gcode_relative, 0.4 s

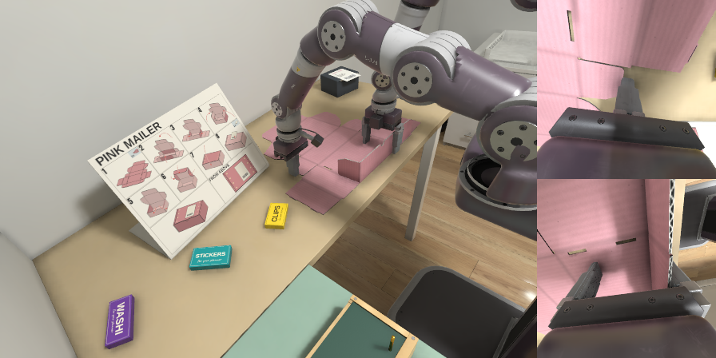R 419 -73 16, -2 0 -100, -100 0 2, 93. L 553 191 15, 0 1 -100, -2 100 1, 0. Base. Camera 12 692 605, 62 -46 -64, -68 -72 -15

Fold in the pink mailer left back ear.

T1 G91 G1 X0.0 Y0.0 Z0.0 A0.0 B0.0 C0.0 S94.0
T2 G91 G1 X0.2 Y-4.3 Z20.8
